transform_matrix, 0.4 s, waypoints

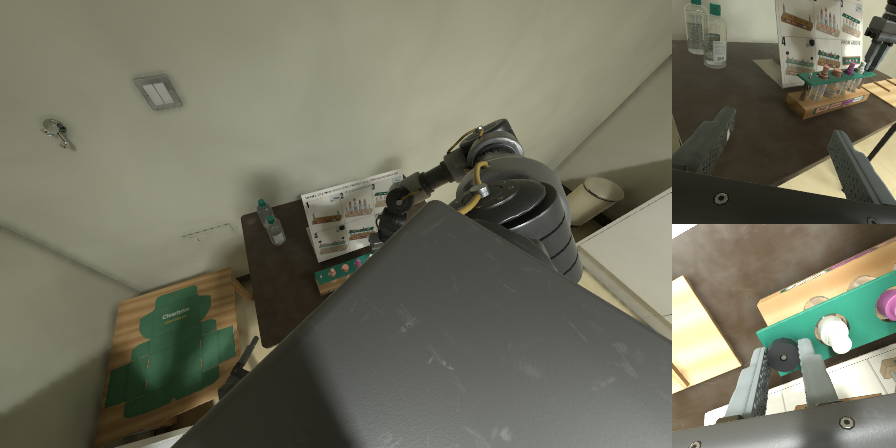R 272 -456 107, 0 0 -100, 57 82 0, 26. L 294 25 148, 47 -86 -22, -88 -48 0, 83. Base. Head -44 54. Camera 101 -49 864, 42 -41 -81, -70 -72 0
right matrix: -0.822 0.570 -0.002 0.272 0.570 0.822 -0.002 -0.456 0.000 -0.003 -1.000 0.107; gripper: 0.026
left matrix: 0.108 -0.878 0.466 0.294 -0.191 -0.478 -0.857 0.025 0.976 0.003 -0.219 0.148; gripper: 0.083
base: 0.000 0.000 0.000
head: -0.771 0.950

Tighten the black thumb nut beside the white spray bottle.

right matrix: -0.951 0.309 -0.001 0.272 0.309 0.951 -0.002 -0.457 0.001 -0.002 -1.000 0.106; gripper: 0.017
left matrix: 0.108 -0.878 0.465 0.295 -0.192 -0.478 -0.857 0.024 0.975 0.003 -0.221 0.148
head: -0.768 0.949
